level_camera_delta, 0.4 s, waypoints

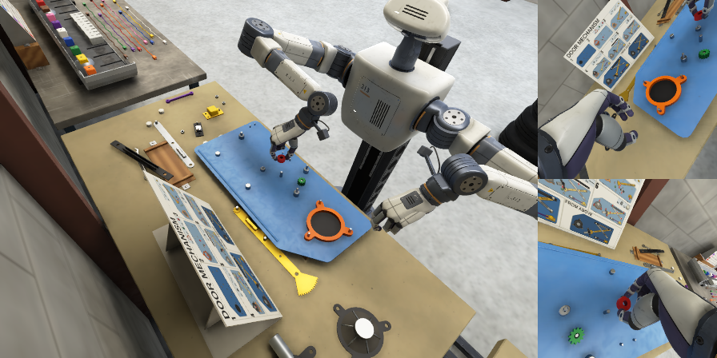R 82 702 674, 0 100 0, -99 0 -14, 12, tips 15 27 124, 15 64 125, 7 45 63, -10 43 56, -22 41 51. L 348 662 408, 0 100 0, 97 0 24, 27, tips 15 -26 124, 24 -67 126, 6 -67 125, -10 -40 66, -21 -39 59. Base. Camera 826, 5 77 63, 100 -6 0

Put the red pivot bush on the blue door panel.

R505538496500500499488t502514496i502488496m500500500r500500500l501499501 L499500501500500500499t500500500i500500499r500500500l500500500 B500500500
